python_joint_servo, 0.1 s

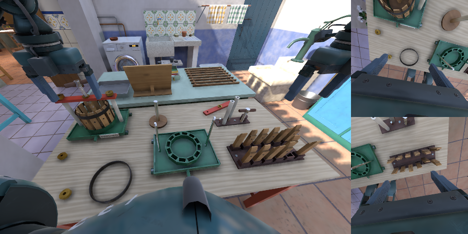R joints 135 55 -120 90 -66 99 -165, 457 -344 321, 0 -1 -100, 25 -97 1, 108. L joints 146 67 -124 110 -64 103 -125, 369 337 319, -2 1 -100, 26 -96 -2, 110. Torso joints 336. Base. Head 7 43. Camera 112 10 509, 73 9 -68, 12 -99 0
right.servo_j([2.351, 0.965, -2.093, 1.572, -1.160, 1.725, -2.876])
right.gripper.move(0.108)
left.servo_j([2.555, 1.165, -2.157, 1.920, -1.122, 1.791, -2.185])
left.gripper.move(0.110)
torso.move(0.336)
base.move(0.000, 0.000, 0.000)
head.move(0.123, 0.750)

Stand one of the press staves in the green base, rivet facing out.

right.servo_j([2.334, 0.959, -2.102, 1.612, -1.160, 1.685, -2.724])
right.gripper.move(0.076)
